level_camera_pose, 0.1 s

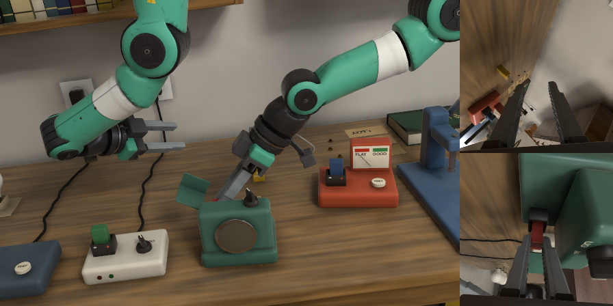R -69 437 706, -63 77 2, -2 0 -100, 16. L -159 372 870, 63 38 68, -31 -68 67, 36. Base. Camera 522, -5 44 90, 99 12 0
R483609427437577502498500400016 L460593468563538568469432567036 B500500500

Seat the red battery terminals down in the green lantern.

R483610427437577502497500400000
